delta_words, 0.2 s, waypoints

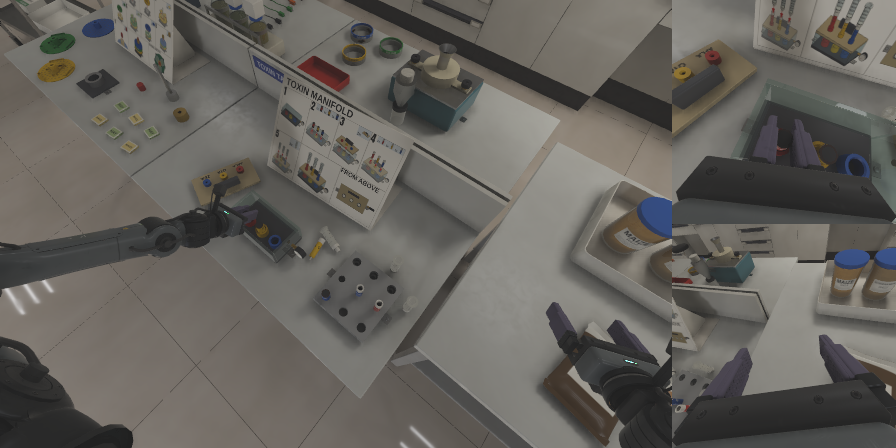R 441 557 93, 24 58 78, 95 0 -30, 94. L -256 783 440, 37 70 62, 86 0 -51, 21. Base. Head 29 63. Camera 836, 0 89 46, 100 0 0

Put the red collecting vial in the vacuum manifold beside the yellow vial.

R right 0 L right 0 open 15 E501500
